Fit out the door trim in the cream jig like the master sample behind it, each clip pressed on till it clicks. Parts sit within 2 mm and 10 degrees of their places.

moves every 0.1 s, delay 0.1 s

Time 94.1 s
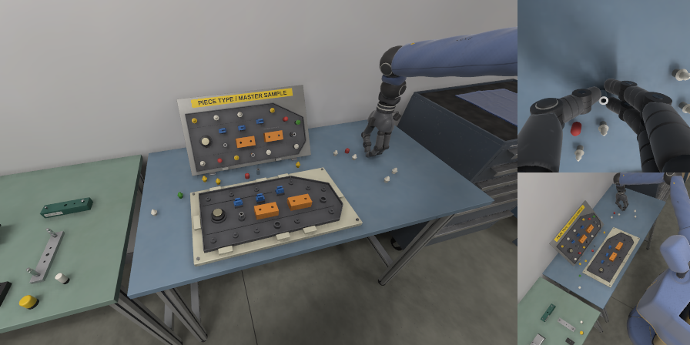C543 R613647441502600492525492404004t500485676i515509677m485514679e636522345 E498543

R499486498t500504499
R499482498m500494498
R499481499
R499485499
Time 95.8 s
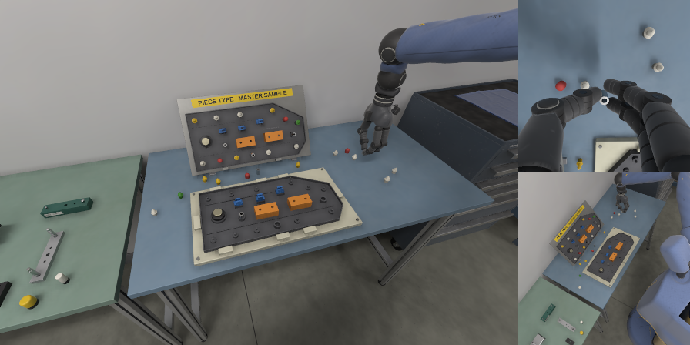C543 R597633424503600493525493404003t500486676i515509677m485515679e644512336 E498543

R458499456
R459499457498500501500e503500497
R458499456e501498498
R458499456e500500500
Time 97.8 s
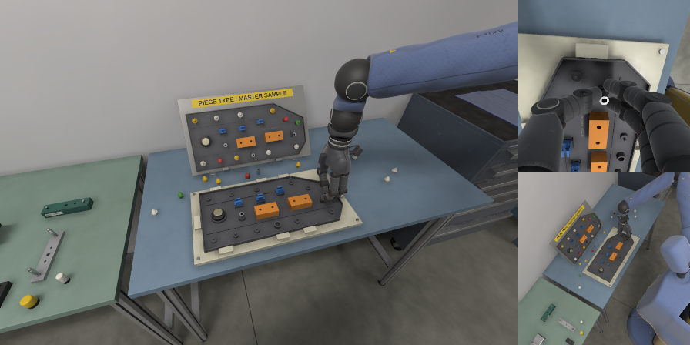C543 R552639376502600492525492404003t500486676i515509677m485515679e641512338 E498543

hold
R499500499
R499502499
R500503499
R499503499
R499502498
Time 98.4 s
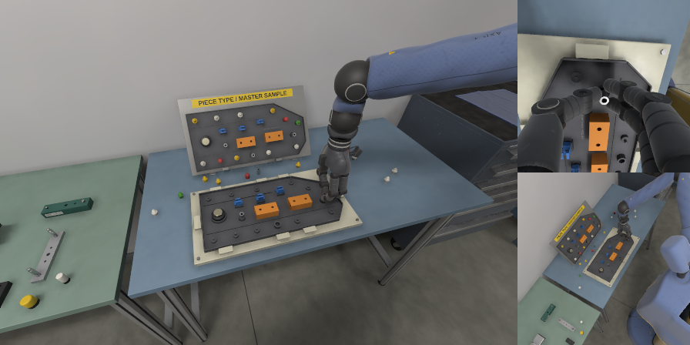C543 R552640376502600492525492404003t500486676i515509677m485515679e642513339 E498543

R499502498
hold
hold
hold
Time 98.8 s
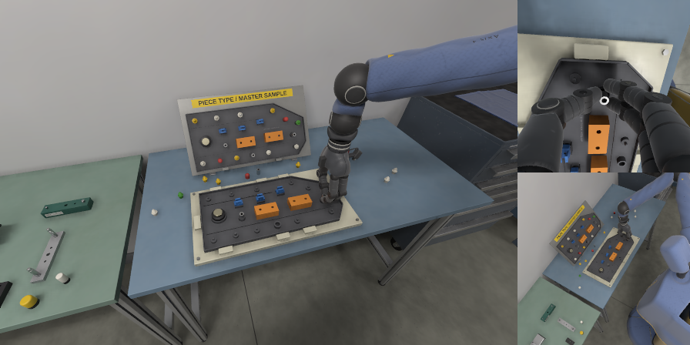C543 R552641376502600492525492404003t500486676i515509677m485515679e642514339 E498543

R499501499
R499503499t500502499m500495498
R499504499t500501500m500498500
R499502500t500499500i500501500m500501500
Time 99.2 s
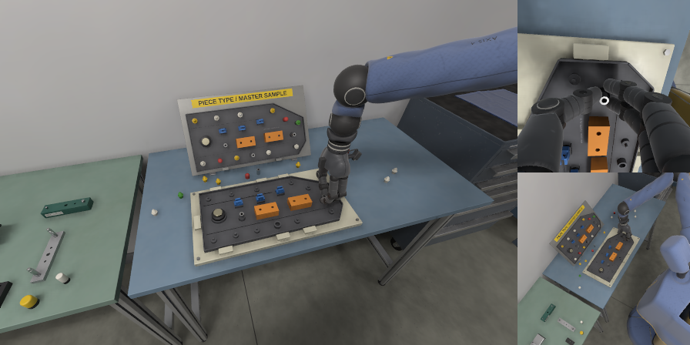C543 R552642376502600492525492404003t500486677i515509677m485515679e641515339 E498543

R499501499t500498500i500503500m500502500
Rt500496500i500504500m500503500
Rt500495500i500505500m500505500
Rt500494501i500506501
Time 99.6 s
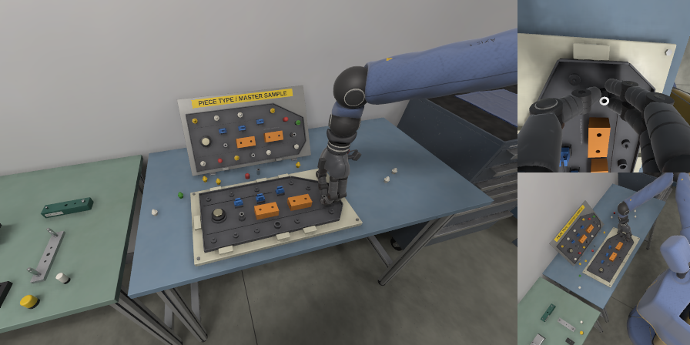C543 R552643376502600492525492404010t500483676i515512677m485518679e642515339 E498543

Ri500506501m500501500
Rt500498500m500499499
R499497499t500500499
R499495499t500501500
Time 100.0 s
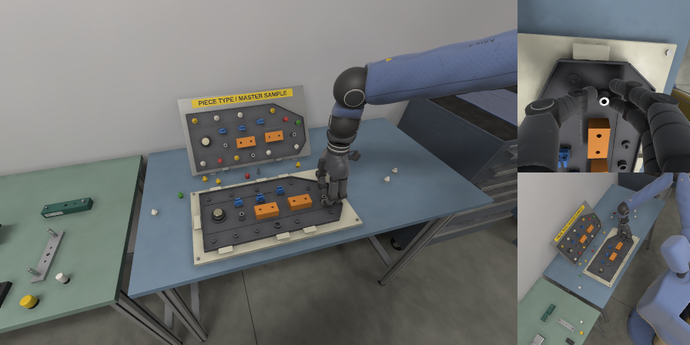C543 R552643376502600492525492404017t500479676i515518678m485519678e642515339 E498543

R499492499
R499490499
R499487499
R498484499t500499500i500502500m500502500
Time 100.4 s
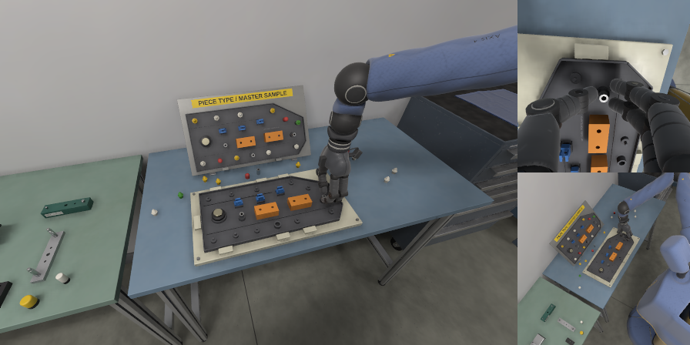C543 R552639376501600492525492404016t500480677i515518678m485518678e642513338 E498543

R496482501500497500500
R492482504500493500500
R484487510500489500500e483489509
R474494517500487499500e472491519
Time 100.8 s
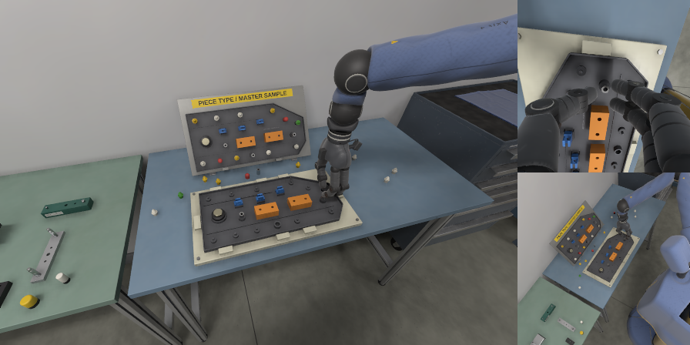C543 R549633378502600493534492406018t500479677i515520678m485520678e638509339 E498543

R463498524501485499500e463494526
R456499529501485500500e456496529
R453498532501485500500e452496529
R451498533501485500500e450498528
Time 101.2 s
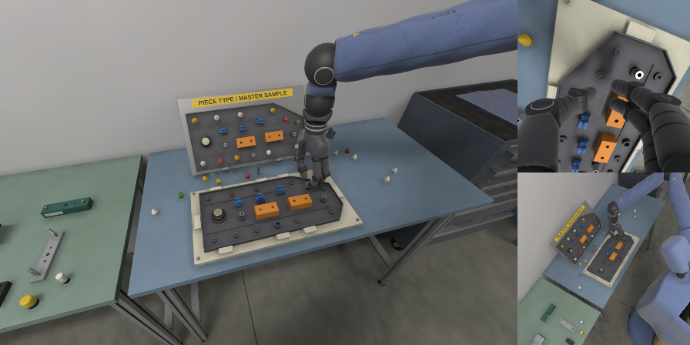C543 R532633390504600493553492416019t500479677i515520678m485520678e620506351 E498543

R451498533501485500500e449499526
R451498532501485501500e449500523
R452498532501485501500e449499520
R454499531501485500500
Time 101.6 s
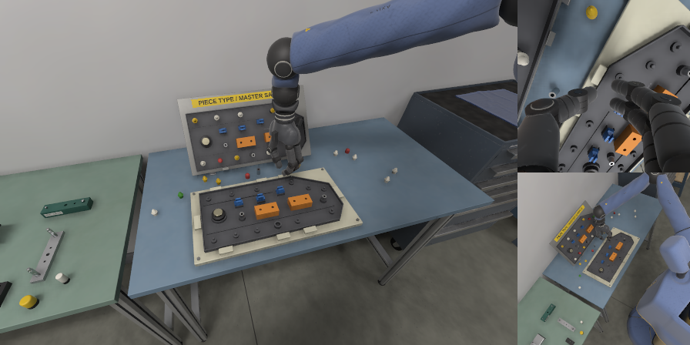C543 R513633404505600494570492429019t500479677i515520678m485520678e598504361 E498543

R459501527501485500500
R465505523501485500500
R476512516502485500500
R485518509502486500500
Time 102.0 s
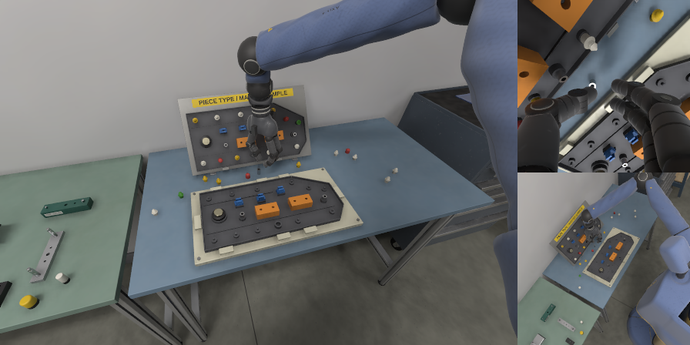C543 R499636414507600495584491446019t500479677i515520678m485520678e581506366 E498543

R493517504501489500500
R497511501500492500500
R499504499
hold
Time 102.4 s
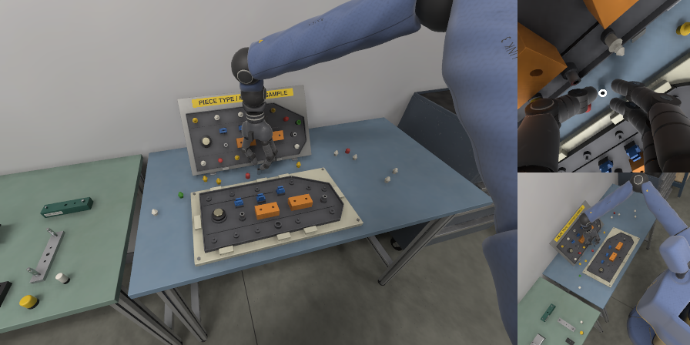C543 R497641415508600496590491457019t500479677i515520678m485520678e577508368 E498543

R499499499501500500500
hold
hold
R499503499
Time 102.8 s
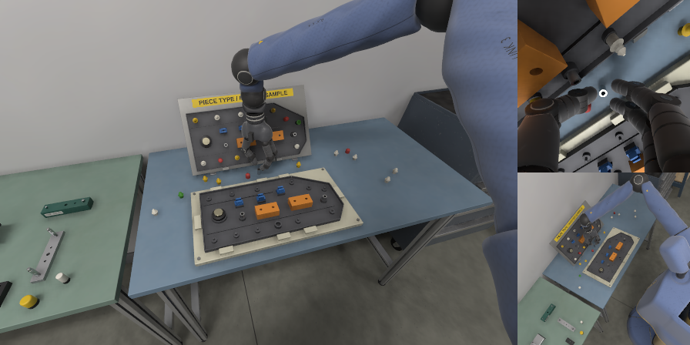C543 R497641415508600497590492457019t500479677i515520678m485520678e577508368 E498543

R500508499
R500512499
R499512499t500505500i500496500m500496500
R499509499t500506500i500495500
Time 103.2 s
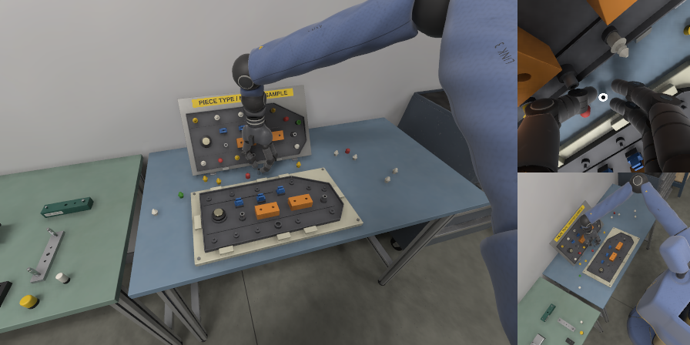C543 R497646415507600497590492457017t500480677i515519678m485520678e577511369 E498543

R499505499i500495500m500496500
R500502499t500506500i500495500m500495500
Rt500506500i500495500
Rt500501500i500495500m500501500
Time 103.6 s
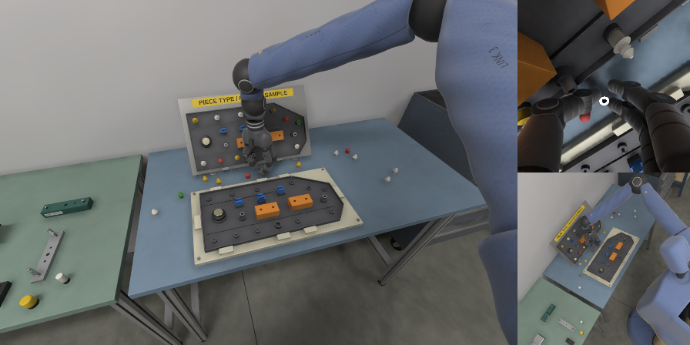C543 R497648415507600497590492457006t500486677i515513678m485516678e577512369 E498543

Ri500495500m500501500
R499499499t500502499i500498500m500498499
Rt500506498i500499499m500495499
R499496499i500499499
